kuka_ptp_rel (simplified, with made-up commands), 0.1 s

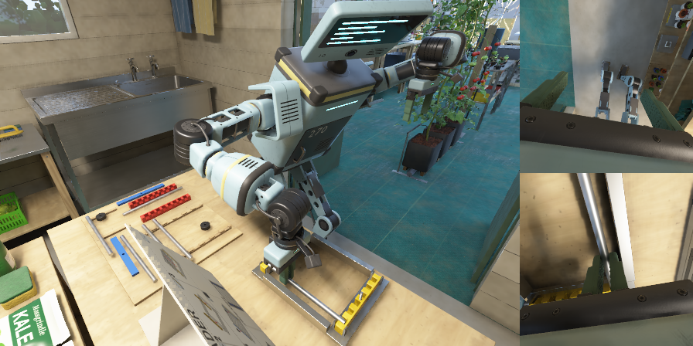R joints -49 101 66 98 91 -77 10, 454 -503 36, 0 0 -100, 15 -99 0, 11. L joints 148 46 -87 127 -59 97 -97, 352 175 275, 0 0 -100, 0 -100 0, 110. Torso joints 376. Base. Camera 781 -807 597, -70 50 -51, 59 81 -2

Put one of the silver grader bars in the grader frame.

R: GRIP(20.8)
